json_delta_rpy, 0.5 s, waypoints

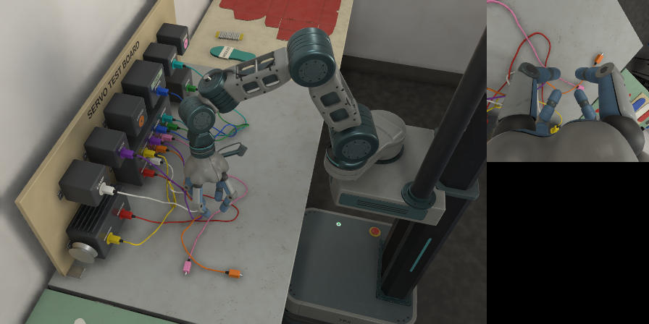R 461 334 950, -17 23 -96, 20 96 19, 43, tips 0 -31 157, 31 0 158, 0 31 158, -31 0 157. Base. Camera 223 992 1932, 15 -63 -76, -97 -24 1

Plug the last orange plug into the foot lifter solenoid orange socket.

{"arm": {"position": {"x": -43.0, "y": 102.4, "z": -28.0}, "rotation": {"roll": 0.8, "pitch": 0.2, "yaw": 33.8}, "thumb": {"thumb_x": 0.0, "thumb_y": -0.2, "thumb_z": 0.1}, "index": {"index_x": 0.7, "index_y": 0.0, "index_z": 0.4}, "middle": {"middle_x": 0.0, "middle_y": 0.3, "middle_z": 0.1}, "ring": {"ring_x": -0.4, "ring_y": 0.0, "ring_z": 0.1}}, "base": {"forward": 0.1, "left": 0.0, "turn_left": 0.0}}
